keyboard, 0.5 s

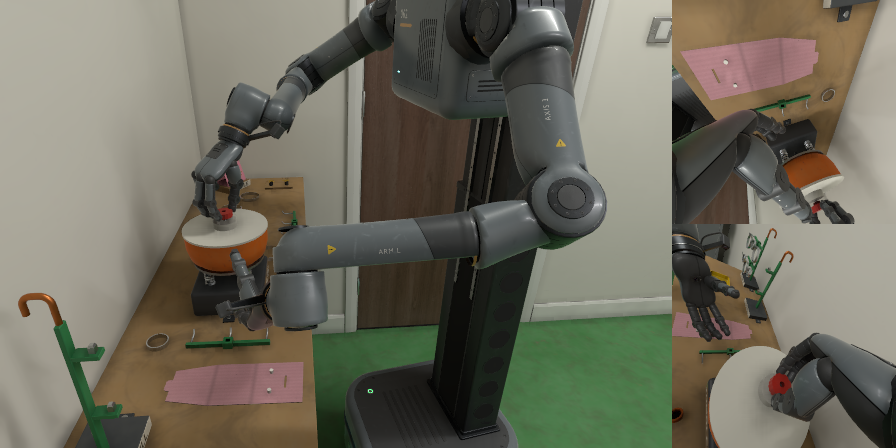R -230 367 806, 1 100 0, -63 0 -78, 25, tips 15 25 123, 25 67 125, 6 66 124, -13 41 58. L -167 429 628, -54 -10 84, 1 -99 -11, 96, tips 17 13 122, 29 -106 123, 6 -107 124, -18 -107 121. Base. Camera 579, 0 44 90, 100 0 0

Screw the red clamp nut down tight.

R> a1 r1 e60 x15
